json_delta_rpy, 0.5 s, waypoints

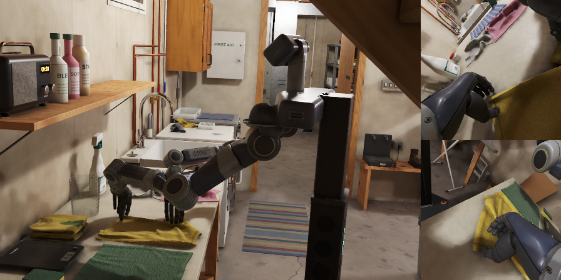R 432 57 16, 0 -1 -100, -51 86 0, 36, tips 15 21 124, 21 72 125, 4 72 125, -13 73 121, -28 74 109. L 634 120 19, 8 1 -100, -29 96 -1, 36, tips 15 -22 124, 21 -72 125, 4 -72 125, -12 -72 122, -27 -74 109. Base. Camera -256 1576 673, 34 -92 -20, -93 -36 4

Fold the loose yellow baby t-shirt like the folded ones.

{"right": {"position": {"x": 0.0, "y": -0.1, "z": -3.5}, "rotation": {"roll": -0.1, "pitch": 0.0, "yaw": 0.0}, "grip": 0.38, "thumb": {"thumb_x": 0.2, "thumb_y": -0.2, "thumb_z": 0.0}, "index": {"index_x": 0.0, "index_y": -0.2, "index_z": 0.0}, "middle": {"middle_x": 0.0, "middle_y": 0.2, "middle_z": 0.1}, "ring": {"ring_x": 0.0, "ring_y": -1.5, "ring_z": 0.0}, "little": {"little_x": 0.0, "little_y": -1.4, "little_z": 0.0}}, "left": {"position": {"x": 0.3, "y": -0.1, "z": -2.6}, "thumb": {"thumb_x": 0.1, "thumb_y": -0.9, "thumb_z": 0.0}, "index": {"index_x": 0.0, "index_y": 1.0, "index_z": 0.0}, "middle": {"middle_x": 0.0, "middle_y": 1.0, "middle_z": 0.0}, "ring": {"ring_x": 0.0, "ring_y": 1.0, "ring_z": 0.0}, "little": {"little_x": 0.0, "little_y": 0.9, "little_z": 0.0}}}
